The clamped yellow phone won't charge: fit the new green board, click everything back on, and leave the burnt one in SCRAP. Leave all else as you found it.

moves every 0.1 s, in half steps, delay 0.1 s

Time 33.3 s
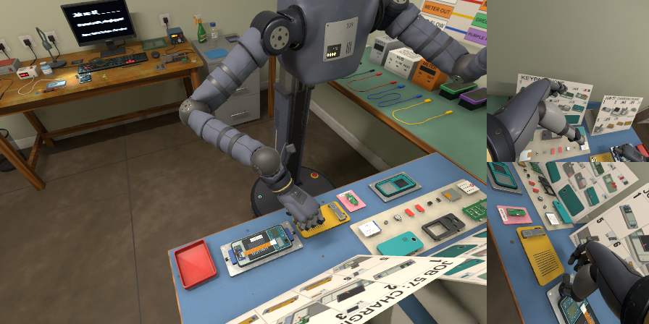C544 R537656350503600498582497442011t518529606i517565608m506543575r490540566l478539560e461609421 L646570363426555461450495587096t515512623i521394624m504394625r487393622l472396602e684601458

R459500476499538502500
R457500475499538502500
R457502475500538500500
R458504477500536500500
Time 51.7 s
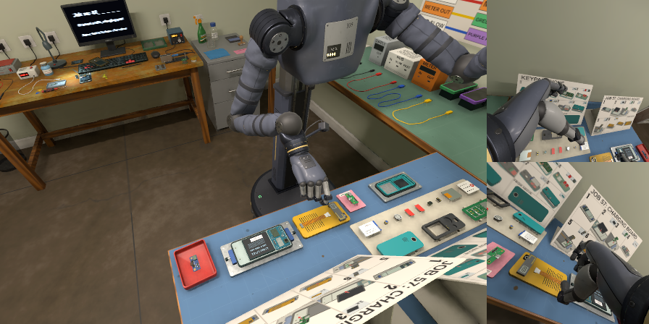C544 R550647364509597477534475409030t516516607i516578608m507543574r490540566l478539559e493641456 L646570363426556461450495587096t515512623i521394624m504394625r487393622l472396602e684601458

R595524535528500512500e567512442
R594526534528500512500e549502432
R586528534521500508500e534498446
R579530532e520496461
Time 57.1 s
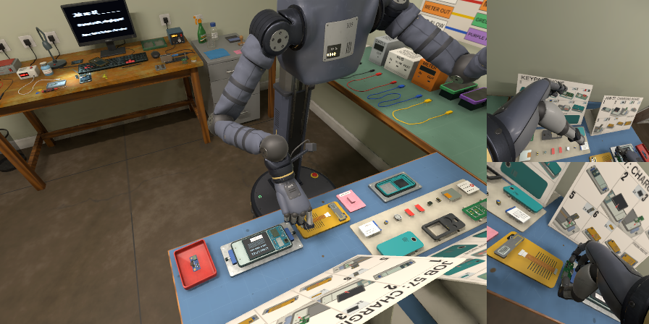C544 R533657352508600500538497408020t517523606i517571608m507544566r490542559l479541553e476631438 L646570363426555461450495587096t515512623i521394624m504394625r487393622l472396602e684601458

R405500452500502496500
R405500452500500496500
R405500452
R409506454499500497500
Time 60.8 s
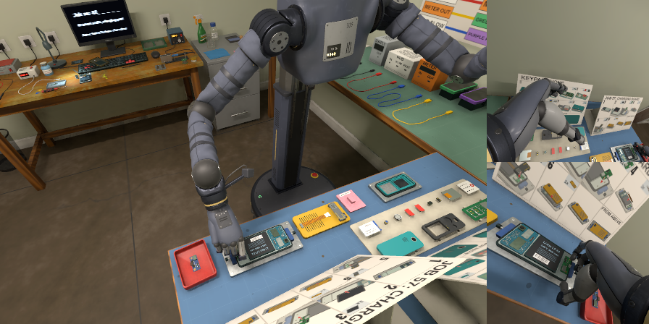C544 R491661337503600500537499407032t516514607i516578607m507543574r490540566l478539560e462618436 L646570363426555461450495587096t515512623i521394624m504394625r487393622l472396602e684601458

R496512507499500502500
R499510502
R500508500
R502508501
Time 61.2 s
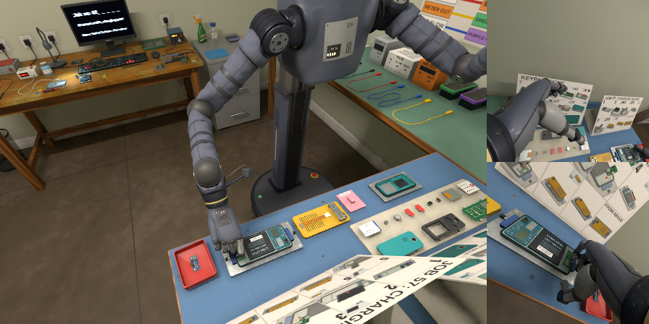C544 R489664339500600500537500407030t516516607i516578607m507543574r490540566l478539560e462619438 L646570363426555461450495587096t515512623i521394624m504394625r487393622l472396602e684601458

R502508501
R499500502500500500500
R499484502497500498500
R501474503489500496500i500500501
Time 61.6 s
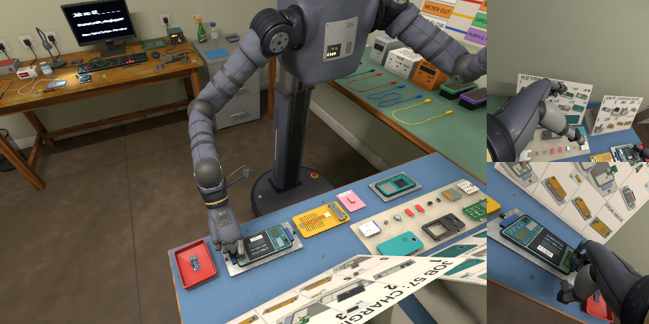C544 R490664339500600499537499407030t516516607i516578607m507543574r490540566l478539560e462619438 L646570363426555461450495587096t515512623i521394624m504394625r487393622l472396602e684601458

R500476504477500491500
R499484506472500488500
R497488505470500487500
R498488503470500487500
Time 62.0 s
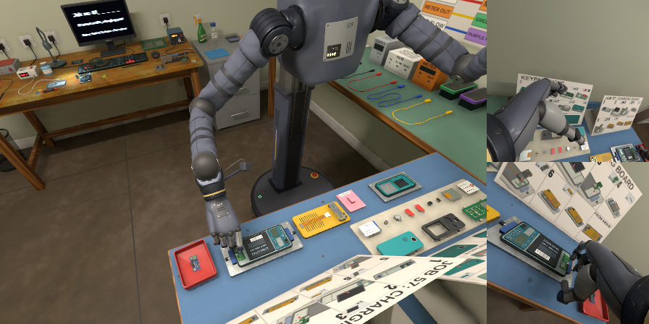C544 R490659339507598482536480409030t516516607i516578608m507543574r490540566l478539560e463622448 L646570363426555461450495587096t515512623i521394624m504394625r487393622l472396602e684601458

R498490503470500487500
R500488504470500487500
R499488506470500487500e521518540
R497492505477500491500e518514529
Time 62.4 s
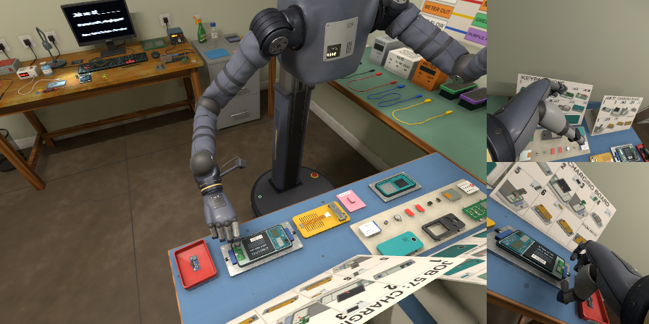C544 R490656339515592463534460415030t516516607i516578608m507543574r490540566l478539560e466625455 L646570363426555461450495587096t515512623i521394624m504394625r487393622l472396602e684601458

R497498501489500496500e506506513
hold
hold
hold
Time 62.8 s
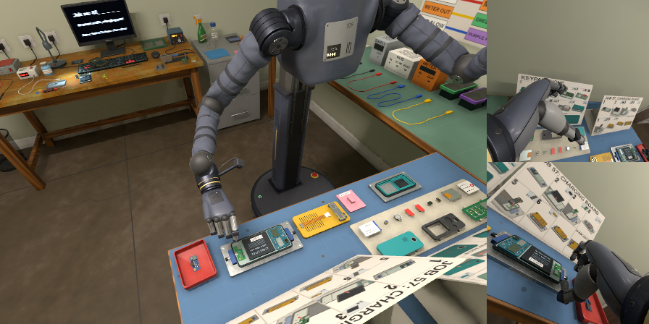C544 R489655339519586453532450420030t516516607i516578608m507543574r490540566l478539560e468627459 L646570363426555461450495587096t515512623i521394624m504394625r487393622l472396602e684601458

R527498509508500502500t501508500i501491500
R555498516515502506500t501512500i501488500
R576498521518502508500i501489500e537528496
R588498524523502509500t500503498i501497498m500500499r500500499l501500499
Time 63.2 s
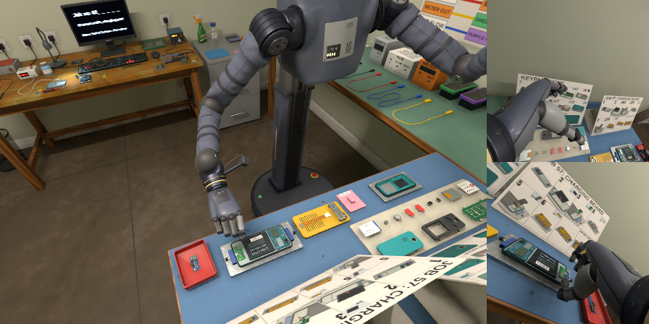C544 R495655341517589458533455417020t517522607i517571608m507543574r490540566l478539560e469627459 L646570363426555461450495587096t515512623i521394624m504394625r487393622l472396602e684601458

R594498525524504510500t499495500i500498500m499500500r500501500l501500500
R593498527524504510500t500501500
R593498527524504510500t500502499i501491498m500500499r500500499l500500499
R593500527526502511500t500501500i500499500m500500501r500499500l500499500
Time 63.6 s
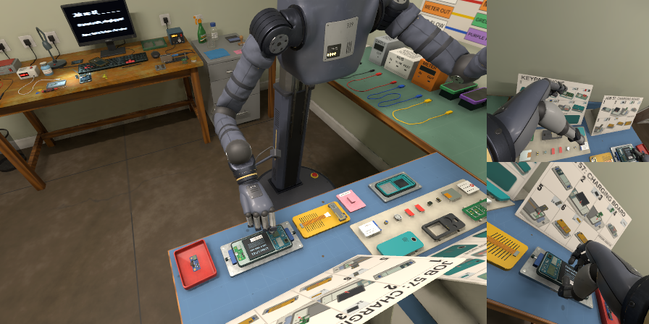C544 R515655347510596474533472410016t517524607i517566608m506543574r490540566l479539560e480635455 L646570363426555461450495587096t515512623i521394624m504394625r487393622l472396602e684601458

R588504524524502510500t500503499i500497499m501500500r500499500l500500499
R578510520521502508500t500502500i499504501m500500501r500500501l500500501
R556520514516502505500
R530524508511500504500t501500501
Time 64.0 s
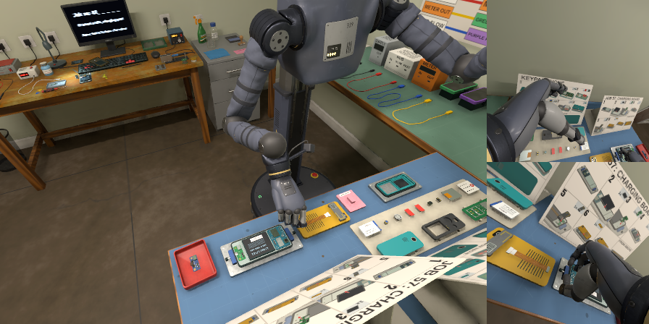C544 R534657353503600491532491406010t517529606i518563607m507543574r490540566l479539559e490640446 L646570363426555461450495587096t515512623i521394624m504394625r487393622l472396602e684601458

R511516504
R503506502
hold
R500500500
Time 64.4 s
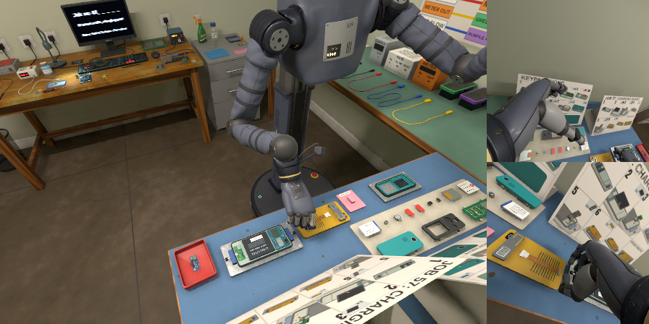C544 R538660354501600496532496405011t518529607i517565607m506543574r490540566l479539560e493641444 L646570363426555461450495587096t515512623i521394624m504394625r487393622l472396602e684601458

R500502500
R501518498500498500500
R502534497500496500500
R501538498
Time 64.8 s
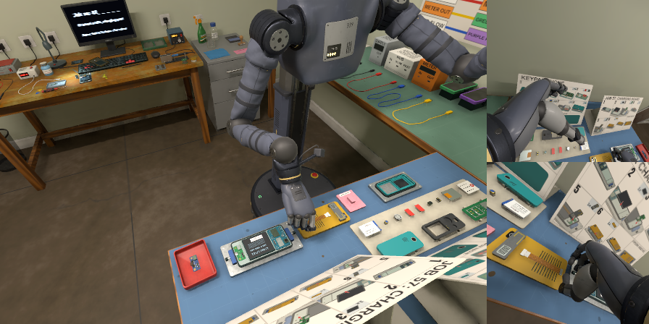C544 R538663354501600496533496406011t518529607i517565607m506543574r490540566l479539560e493641444 L646570363426555461450495587096t515512623i521394624m504394625r487393622l472396602e684601458

R500530500500498500500
R500516500
hold
hold
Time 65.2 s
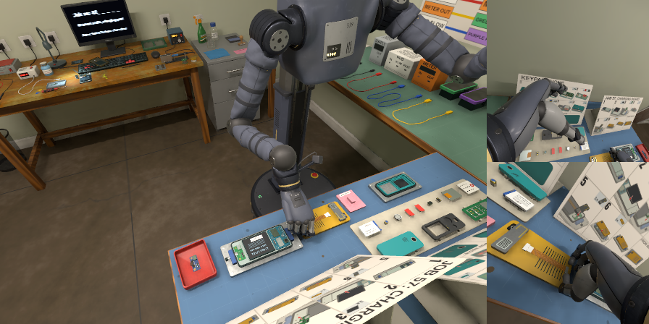C544 R538668353501600497534496406011t518529607i517565607m506543574r490540566l479539560e493641446 L646570363426555461450495587096t515512623i521394624m504394625r487393622l472396602e684601458

Rt500504500i501496501
Rt500505500
Ri501495500
Ri500494500
Rt500501500i500494500
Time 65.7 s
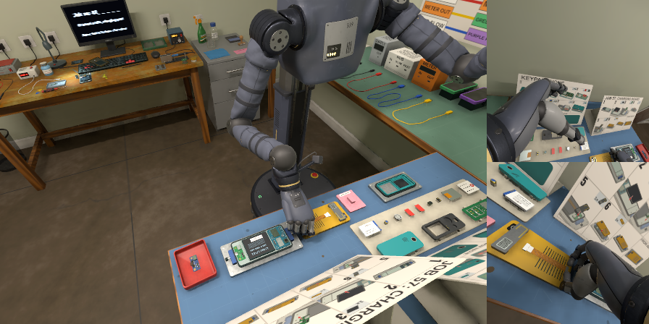C544 R538668353501600497534496406004t518533607i518561608m506543574r490540566l479539560e493641446 L646570363426555461450495587096t515512623i521394624m504394625r487393622l472396602e684601458

Rt500501500i501495500
Rt500500498i500498498r500500499l500500499
Rt501503497i501496497m500500497r500500497l500500497
Rt501506496i501494496l501500497
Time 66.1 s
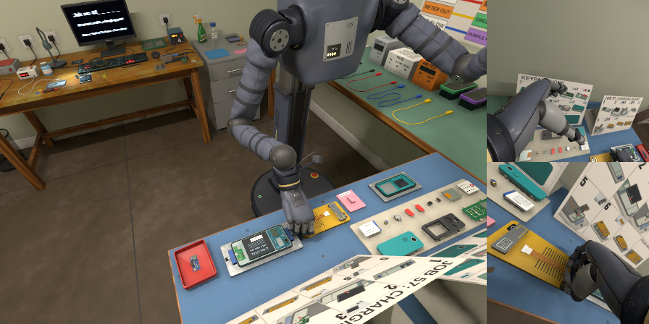C544 R538668353501600497534496406004t518532607i518558608m506543574r490540566l479539559e493641446 L646570363426555461450495587096t515512623i521394624m504394625r487393622l472396602e684601458

Rm500500497r500500497
Rt500507497i501492496m500500497r500500497l501501497
Rm500500497r500500497
Rm500500497r500500497
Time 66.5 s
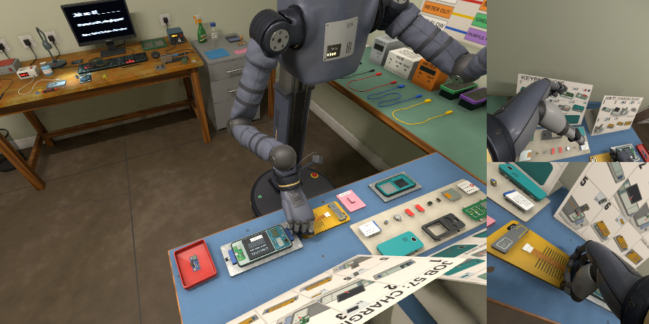C544 R538668354501600497534496406003t518533606i518558608m506543570r490540562l479540556e493641446 L646570363426555461450495587096t515512623i521394624m504394625r487393622l472396602e684601458

R500502500m500500497r500500497l500500498
hold
R500500500m500500497r500501497l500500498
R500494500
R500486500
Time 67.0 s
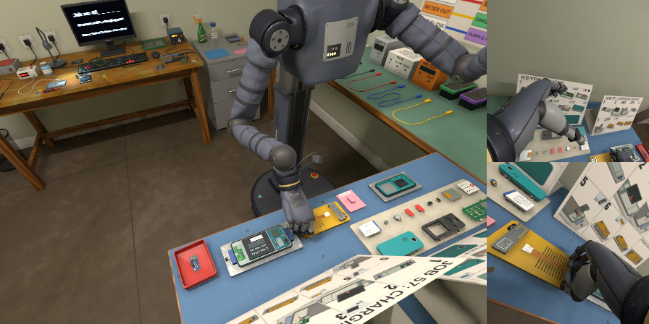C544 R538668354501600497534496406003t518533607i518558608m506543566r491540558l479540553e493641446 L646570363426555461450495587096t515512623i521394624m504394625r487393622l472396602e684601458

R500480500m500501498r499501499l500501499
R500478500
R500474500
R500472500m500501499r500502499l500501499
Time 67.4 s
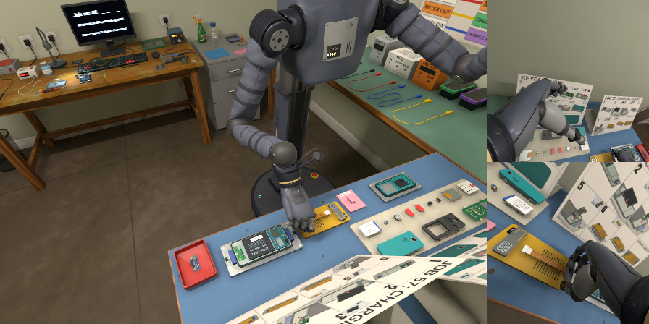C544 R538664354501600497534496406004t518533607i518558608m506544563r490541557l478541552e493641445 L646570363426555461450495587096t515512623i521394624m504394625r487393622l472396602e684601458

R500482500
hold
hold
R481488489
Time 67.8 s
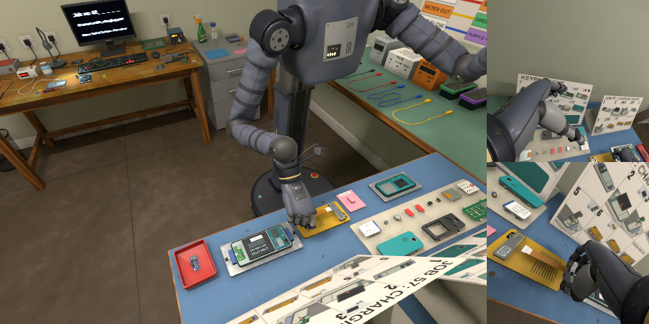C544 R538660354501600496534496406004t518533607i518558608m506545562r490543556l478542551e493640443 L646570363426555461450495587096t515512623i521394624m504394625r487393622l472396602e684601458

R456478476501502498500e485490482
R433482463503502499500
R420492455503502499500
R413496451503504499500
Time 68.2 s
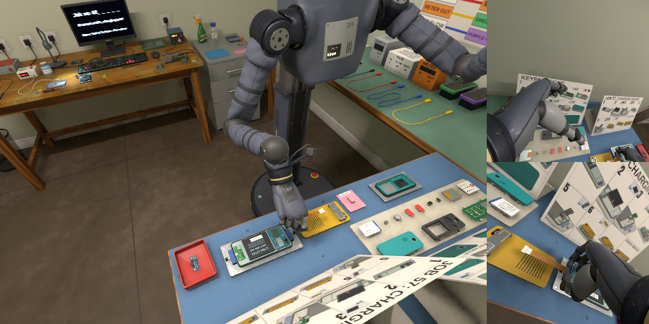C544 R530657349501600497534497406004t518533607i518558608m506545562r490543556l478542551e489638440 L646570363426555461450495587096t515512623i521394624m504394625r487393622l472396602e684601458

R411498450
R411500450500502500500
R413502451501504498500
R420504455503504499500
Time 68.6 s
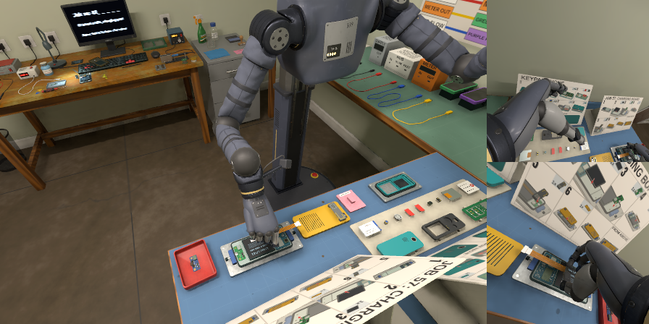C544 R510657338502600499532498405004t518533607i518558608m506545562r490543556l478542551e481633434 L646570363426555461450495587096t515512623i521394624m504394625r487393622l472396602e684601458

R430510461
R454520475
R481526489
R497518498
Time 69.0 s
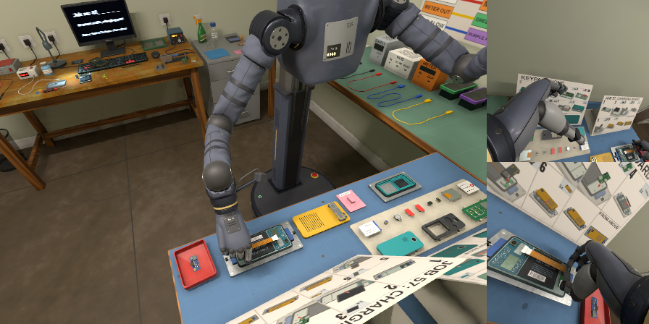C544 R496660330503600501530500405004t518533607i518558608m506545562r490543556l478542551e477629429 L646570363426555461450495587096t515512623i521394624m504394625r487393622l472396602e684601458

R500506500500502500500
hold
hold
R502500501503500502500
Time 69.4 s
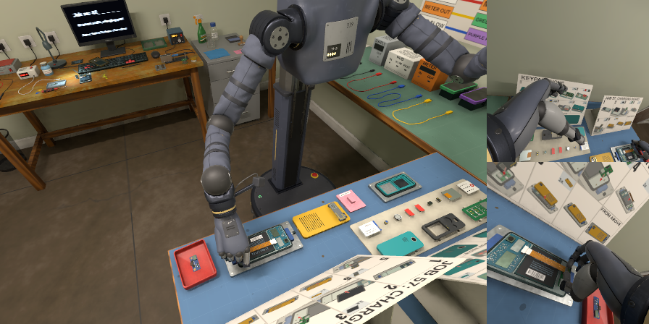C544 R495662330502600501529500404004t518533607i518558608m506545562r490543556l478542551e478629429 L646570363426555461450495587096t515512623i521394624m504394625r487393622l472396602e684601458

R502500501507500504500
R500504500
R500506500
R500506500
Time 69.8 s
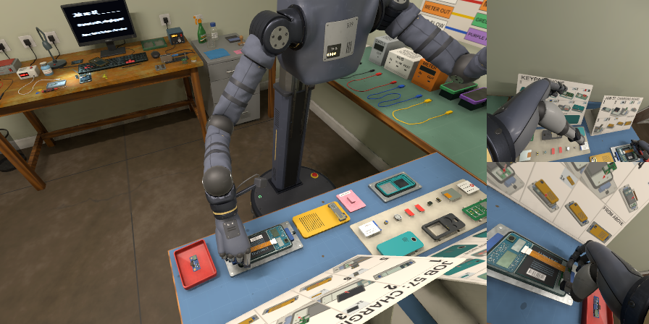C544 R495662330501600504529503404004t518533607i518558608m506545562r490543556l478542551e477628428 L646570363426555461450495587096t515512623i521394624m504394625r487393622l472396602e684601458

R500506500
hold
hold
hold
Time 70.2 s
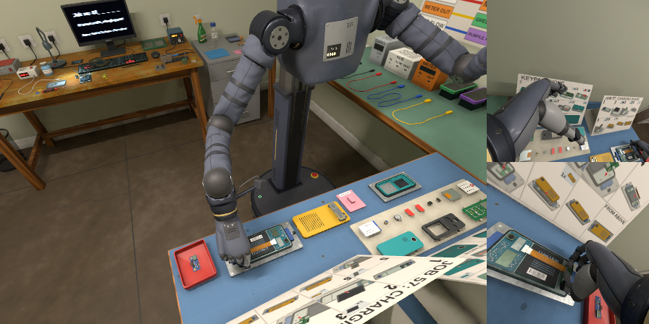C544 R495664330501600504529503404004t518533607i518558608m506545562r490543556l478542551e478629428 L646570363426555461450495587096t515512623i521394624m504394625r487393622l472396602e684601458

Rt500504498i501496498
Rt500500499i500499500
Rt500498500i500502500
Rt500497500i500503500
Rt500495501i499505500
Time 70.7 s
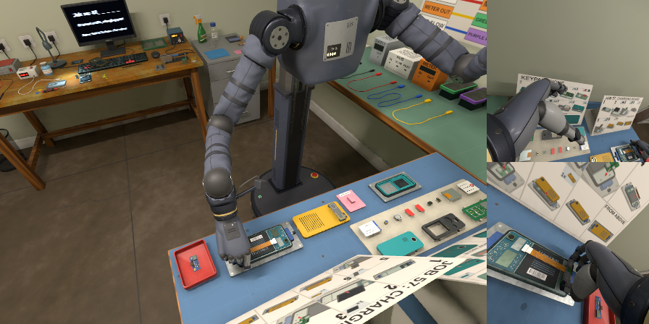C544 R495664330501600504529503404006t518532607i518559608m506545562r490543556l478542551e478629428 L646570363426555461450495587096t515512623i521394624m504394625r487393622l472396602e684601458

Rt500497500i499506500m500499505r500498504l500498504
Rm500498507r500499504l500499503
Rm500499508r500498507l501498506
R500496500m500500506l500500503
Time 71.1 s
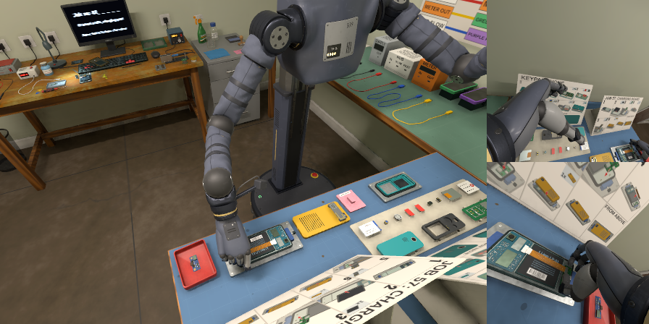C544 R495664330501600504529503404011t518528607i517565608m506544568r490542559l478540554e478629428 L646570363426555461450495587096t515512623i521394624m504394625r487393622l472396602e684601458

R500488500m500500505r500500504l500500503
R500484500r500500502l500500502
Rr500500502
hold
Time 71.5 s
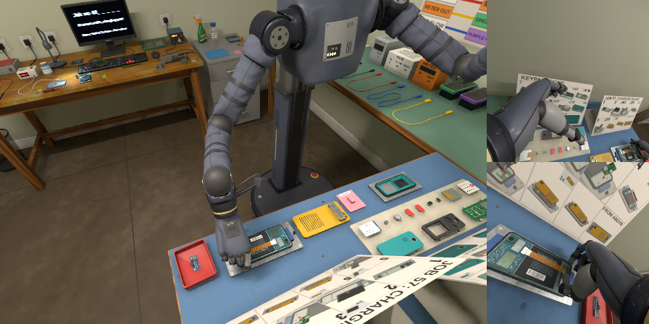C544 R495661330501600504529503404012t518528607i517566608m506543574r490541564l478540558e477628428 L646570363426555461450495587096t515512623i521394624m504394625r487393622l472396602e684601458

Rr500500501l501500501
hold
R505498503t500505500i501494500l501499501e508506502
R517496510
R527494513i501494500
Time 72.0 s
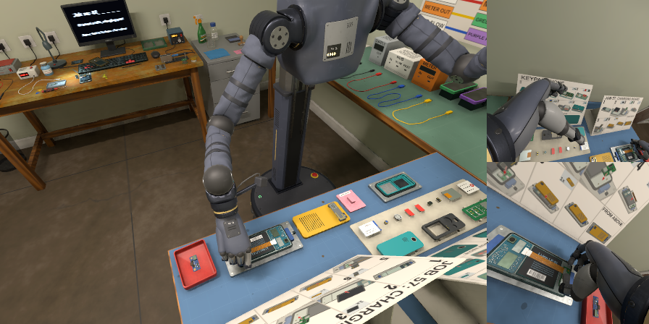C544 R496661330501600503529503404008t518530607i518563609m506543574r490541566l479539559e478629428 L646570363426555461450495587096t515512623i521394624m504394625r487393622l472396602e684601458

R530496513t500502500i501495500
R528496512
R527500513t500502500
R525506512t500503499i500499499
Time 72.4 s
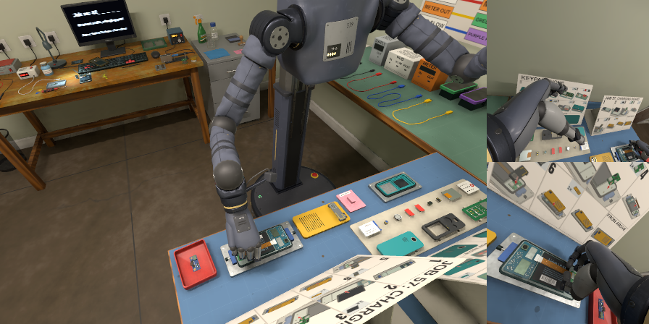C544 R502660333501600503529503404002t518534607i519557609m506543574r490541566l479539559e480630430 L646570363426555461450495587096t515512623i521394624m504394625r487393622l472396602e684601458

R522512510t500503500
R513512505t500499499i500498499
R505512503t500502498i500496498m500500499r500500499l500500499
R502510501t500500499i500499500m500500501r500500501l500501500
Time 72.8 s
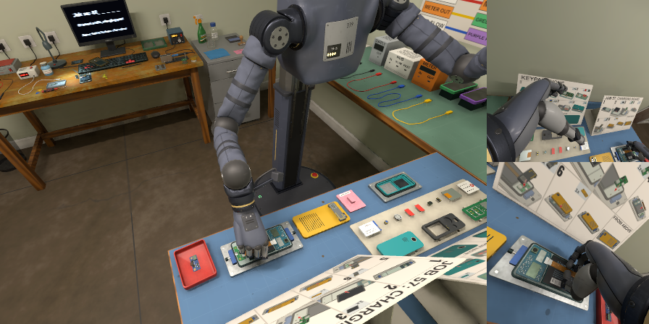C544 R506662335501600503529503404000t518536606i519556608m506543574r490541566l479539559e481632431 L646570363426555461450495587096t515512623i521394624m504394625r487393622l472396602e684601458

R500508500t500503499i500498499m500500499r500500499l500500499
R500506500t500501501i500502501m500500501r500500501l500500501
R500506500i500503501
R500500500
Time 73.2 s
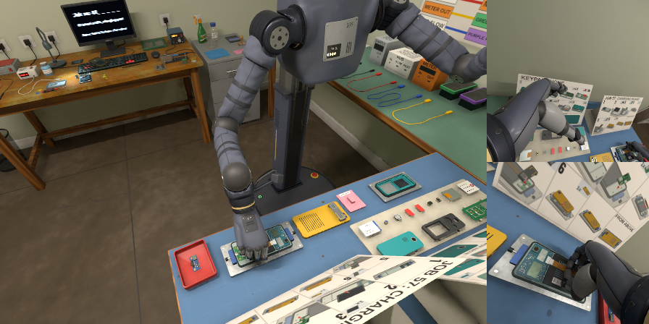C544 R506664335501600503529503404000t518538605i519554607m506543574r490540566l479539559e482632432 L646570363426555461450495587096t515512623i521394624m504394625r487393622l472396602e684601458

R500490500t500500501i499503502
R500476500i499503502
R500464500i499500500
R500468500i500499500
